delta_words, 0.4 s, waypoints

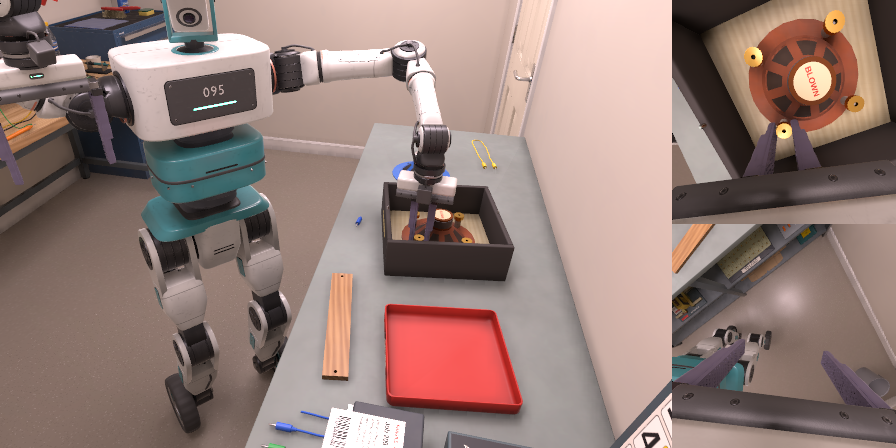R -441 356 700, 0 100 0, -82 0 -57, 128. L 214 661 937, 0 100 0, 96 0 -28, 24. Base. Camera 717, 1 55 83, 100 -2 0

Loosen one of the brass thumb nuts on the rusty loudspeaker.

R right 0 L near 1 ccw 55 close 11 B500500500
